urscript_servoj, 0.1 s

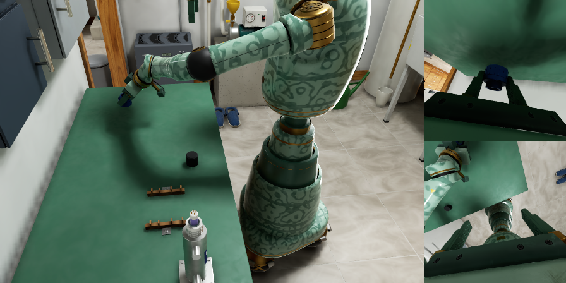R joints 127 16 -100 96 -93 105 -137, 411 -24 379, 0 0 -100, 0 -100 0, 110. L joints 79 17 -101 65 57 -45 -110, 673 74 83, 64 -20 -74, 26 96 -3, 47. Torso joints 371. Base. Camera 269 1161 732, 5 -79 -61, -100 -7 0
servoj([2.2144, 0.2744, -1.7374, 1.6704, -1.6259, 1.8381, -2.3850]) # right
rq_move(0) # right
servoj([1.3860, 0.2958, -1.7579, 1.1346, 1.0022, -0.7899, -1.9126]) # left
rq_move(146) # left
set_torso([0.371])
set_base([0.000, 0.000, 0.0000])

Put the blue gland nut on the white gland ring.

servoj([2.2147, 0.2735, -1.7375, 1.6701, -1.6261, 1.8383, -2.3847]) # right
servoj([1.4229, 0.4331, -1.7288, 1.3800, 0.9740, -1.0412, -1.6193]) # left
rq_move(169) # left
